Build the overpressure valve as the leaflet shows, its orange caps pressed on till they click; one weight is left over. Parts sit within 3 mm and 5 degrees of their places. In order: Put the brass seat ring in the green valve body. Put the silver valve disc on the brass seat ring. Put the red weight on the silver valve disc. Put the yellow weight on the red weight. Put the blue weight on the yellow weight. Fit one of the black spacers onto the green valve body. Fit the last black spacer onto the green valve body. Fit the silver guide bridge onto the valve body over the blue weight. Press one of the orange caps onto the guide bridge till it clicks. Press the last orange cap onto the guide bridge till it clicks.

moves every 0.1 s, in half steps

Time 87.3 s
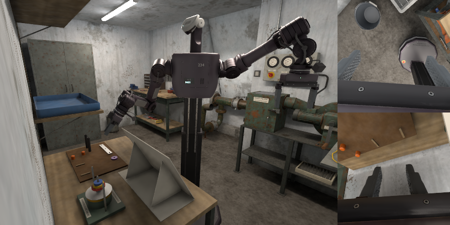C514 R412587486444580480532500405040e467562576 L625534420499600500401499512110e650459489

R427530603504490493500e539488539
R422530600503488492500e524490525
R418528595503486492500e498484525
R415526593504486493500e479478525
R413524592504484493500
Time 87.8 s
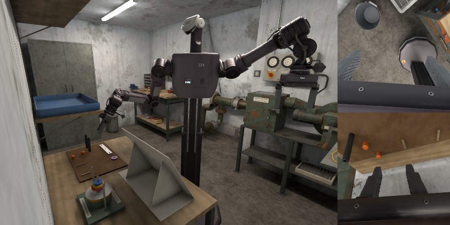C514 R390595513452585477544500410040e471557586 L625534420499600500401499512110e649459489

R411524590504482493500
R411524588504482493500
R409526587504482493500
R409526582503482495500
R417526575505484496500
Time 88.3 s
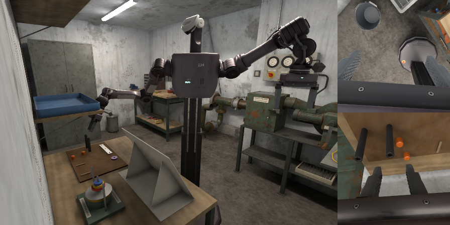C514 R365603536463589472559500420040e457548589 L625534420499600500401499512110e649459489

R429528566505486496500
R450526549504490498500
R471522531503494499500
R488514516
R498502506500500500500
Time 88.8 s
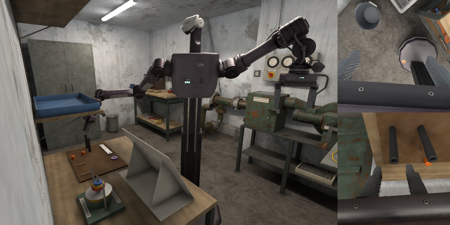C514 R352609547468590471566500425040e446542587 L625534420500600500401500512110e649459489

hold
R503498502
hold
hold
R501512498
R500528496
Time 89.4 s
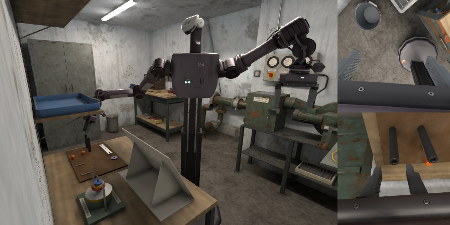C514 R352610547468590471566500425040e446542587 L625534420500600500401500512110e649459489

R499534497
R500534500
R502530501
R503524502500500500460
R503514502
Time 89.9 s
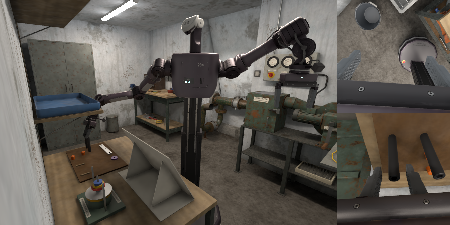C514 R352620547468590471566500425040e446544584 L625534420500600500401500512110e649459489

R503506502
hold
hold
hold
hold
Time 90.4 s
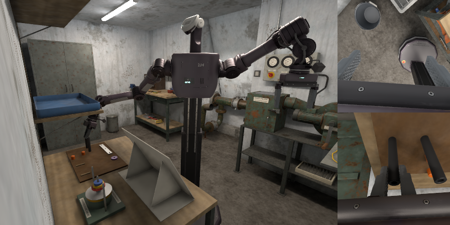C514 R352621547468590471566500425017e446544584 L625534420500600500401500512110e649459489

hold
hold
R502474501
R502452501
R506448502
R512456500
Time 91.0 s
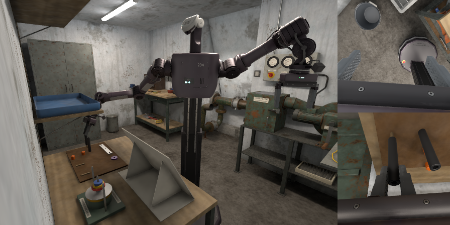C514 R352613546468590471566500425017e446543586 L625534420500600500401500512110e649459489

R529460495499504502500
R550460489499508502500
R576458477499512502500
R595456463496514502500
R601456450495514504500
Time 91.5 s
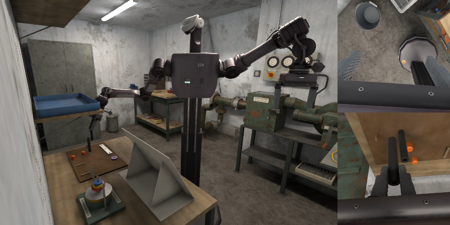C514 R368602541464589474560500420017e460548592 L625534420500600500401500512110e649459489

R600460440497514505500
R595466430497512505500
R588470421494510506500
R582474412494510506500
R578476408496510507500
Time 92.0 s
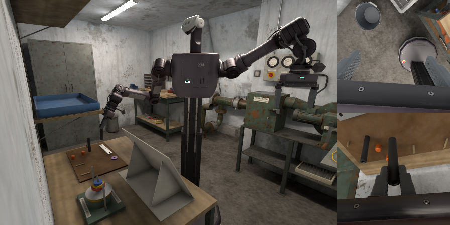C514 R393593521455586475549501413017e474555591 L625534420500600500401500512110e649459489

R572478402496508507500
R566480397497508505500
R560482396497508505500e488542426
R553484394496506507500e499540423
R553484391497506505500e485532424
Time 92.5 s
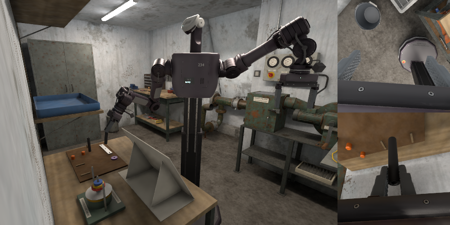C514 R411587492448582476542501409017e473564575 L625534419500600500401500512110e649459489

R549482389497508505500e462520419
R542484389498508503500
R536486388499508502500
R527484384498512499500
R514484385500514496500
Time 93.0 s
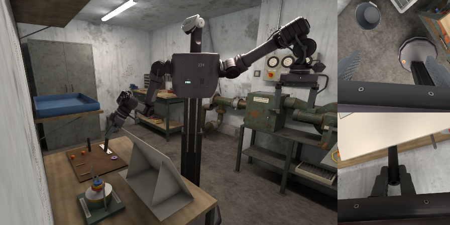C514 R422583460444581481533501406017e463568548 L625534420500600500401500512110e650459490

R497484394502516489500e491488366
R481484407502518485500e496478372
R468492427503518481500
R460502451502516478500
R466512476501512484500
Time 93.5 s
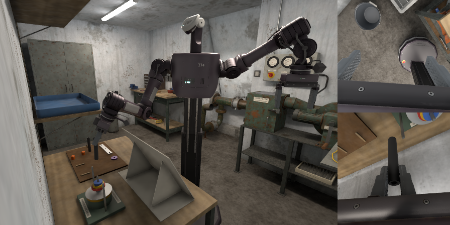C514 R417581436455589493517501401017e461563517 L625535419499600500401499512110e650459490

R477520492499506490500
R490514501
R498504503
R501500503
hold
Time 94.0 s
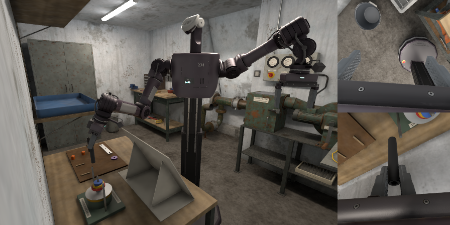C514 R414584434458591494514500401017e460561516 L625534420499600500401499512110e650459490

hold
R501500491
R502500485
R502500485500502500500
R501500487
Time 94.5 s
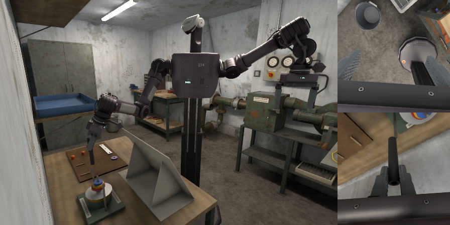C514 R414585431458591495514500401017e458560514 L625534420500600500401499512110e650459490

R501498491
R502500497
R502506501
R501512503
R501516503
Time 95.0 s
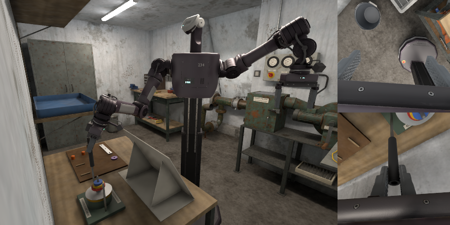C514 R414586430458591495514500401017e457559513 L625534420499600500401499512110e650459490

R501522503
R501536503
R501548503
R501556503
R501558503
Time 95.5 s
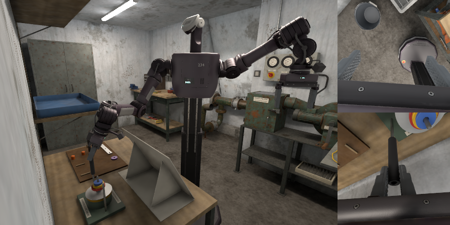C514 R414597430458591495513501401017e453559517 L625534420499600500401499512110e650459490

R501560503
R501560503
R501560503
R501558503
R501548503e485488493
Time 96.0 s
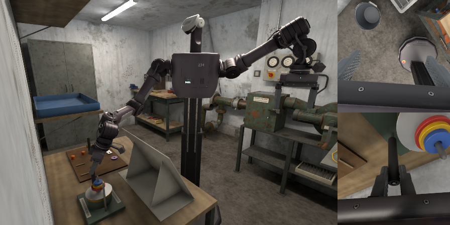C514 R414615430458591495513500401017e449557520 L625534420499600500401499512110e650459490

R501534503
R501516503
hold
hold
R501500503500500500513
hold
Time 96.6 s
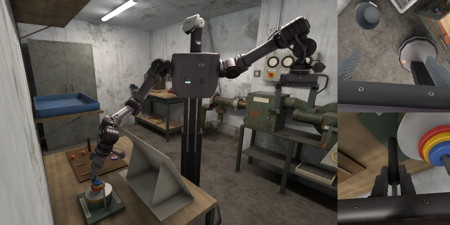C514 R414620430458591494513500401017e448556519 L625534420499600500401499512110e650459490

hold
hold
hold
hold
hold
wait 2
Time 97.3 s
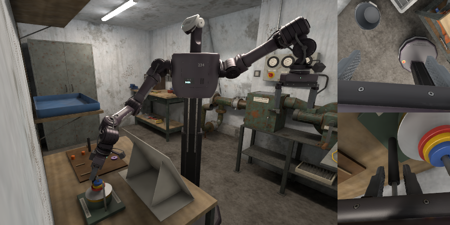C514 R414620430458591495513500401030e448556519 L625534420500600500401499512110e650459490

hold
hold
R501472503
R501444503
R502424504
R502410504501498503510
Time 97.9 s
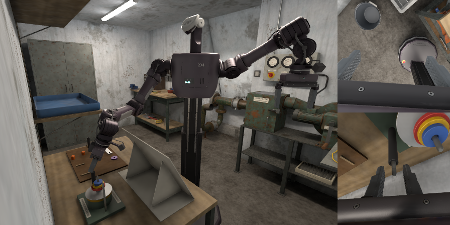C514 R414609430458591494514500401030e450557520 L625534420500600500401500512110e650459490

R505392510499496509500
R507382519499492513500
R513394532497488519500
R518412547495486526500e510516533
R523436564494486527500
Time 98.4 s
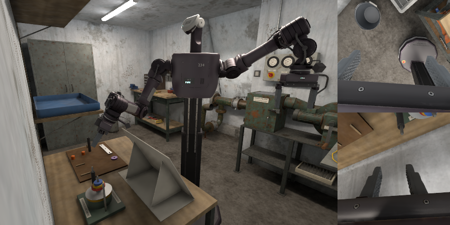C514 R418579438444582486524500403040e456562524 L625534420499600500401499512110e650459490

R524460582494486525500
R520486603496490517500
R514508618499496509500
R501524624500498500500e523504619
R484534625502500494500e536496615
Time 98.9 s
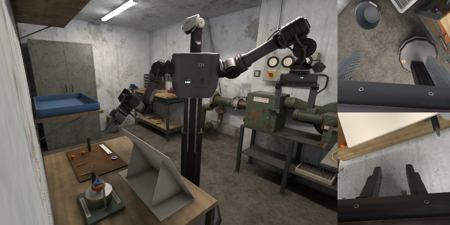C514 R420579468437575480530500405040e459566554 L625534420499600500401499512110e650459490

R464542619504500490500e538488605
R449542612505498489500
R438542605505498489500
R428540598505496489500
R419540593505494489500e490458565
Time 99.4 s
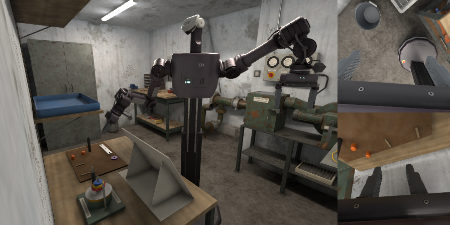C514 R404591497446582482533500406040e466560580 L625534420499600500401499512110e650459489

R416538591504494490500e479452558
R413536587504494490500e482460543
R411536583504492490500e481470526
R409536579504492490500e473472516
R409536579504492490500
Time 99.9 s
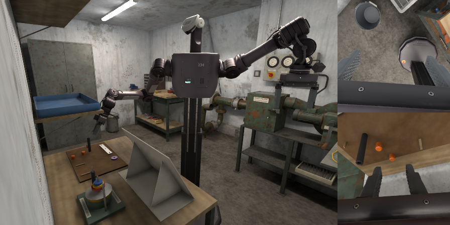C514 R379601520456588481540500408040e461549591 L625534420499600500401499512110e649459489

R415534574503492492500
R424534563503492495500
R444528547502494497500
R463522531502498497500
R485512516
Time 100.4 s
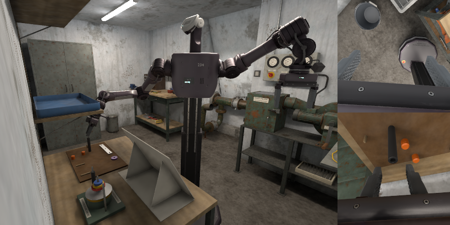C514 R362609533461590481544500410040e452544590 L625534420500600500401500512110e649459489

hold
hold
hold
hold
hold
R500514500
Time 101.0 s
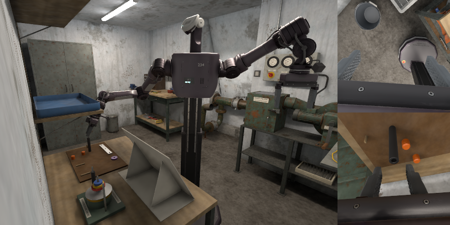C514 R363609533461590481544500410040e452544590 L625534420500600500401500512110e649459489

R501528498
R501534498
R502534501
R501530503499498502500
R502522504499498502460
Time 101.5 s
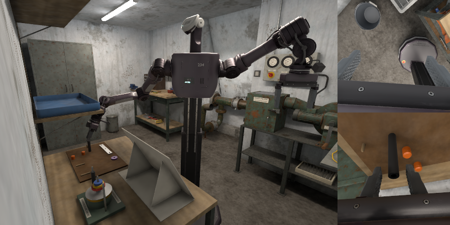C514 R362619533461590481545500411040e453546588 L625534420500600500401500512110e649459489

R502512501500500500500
R502506501
hold
hold
hold
hold
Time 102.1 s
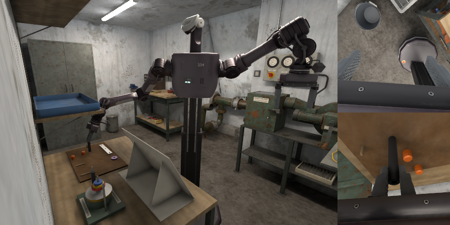C514 R362621533461590481545500411017e453547588 L625534420500600500401500512110e649459489

hold
R502474501
R503452502
R504450500
R512458496499502502500
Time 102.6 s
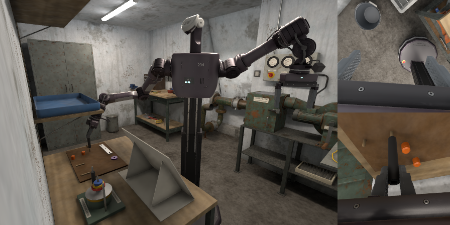C514 R363612533461590481545500411017e453545589 L625534420500600500401500512110e649459489

R530462483498502503500
R551464469497504505500
R572462454496506510500e542512515
R585462441495506511500e548514514
R592460431494506510500e543518504
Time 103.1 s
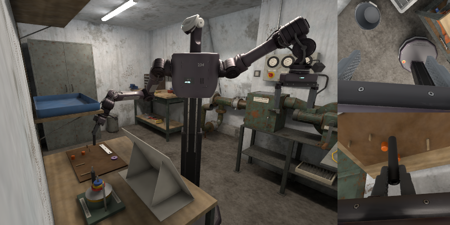C514 R381602520453586480540501408017e462548593 L625534420500600500401500512110e649459489

R592460423494506510500e534520495
R588462418495506511500e519520489
R581462414496504510500e504520483
R575464413495502508500
R573464409496502507500
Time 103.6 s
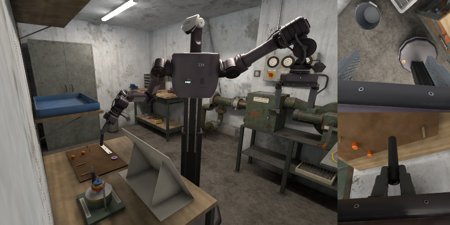C514 R404592497445580479536500407017e466553589 L625534420500600500401500512110e649459489

R568464405497502508500
R562462399497500508500
R558466397
R555466395498498503500e472538387
R552468393e471528382
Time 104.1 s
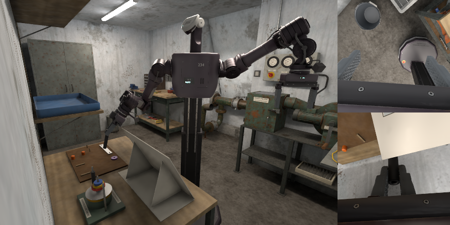C514 R420582467440577477536501407017e456561567 L625534420500600500401500512110e650459489

R548470391e479520377
R546474387498498499500e488512374
R542476387499496497500
R538484384502496494500
R537492383501498491500
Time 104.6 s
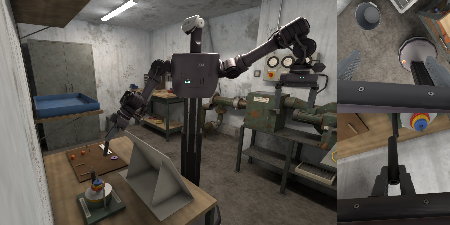C514 R432577435443579478537501407017e454563533 L625534420500600500401500512110e650459490

R530502382503498488500
R528510382506496483500
R522520395506496480500
R514526412506498480500
R508526439504498483500
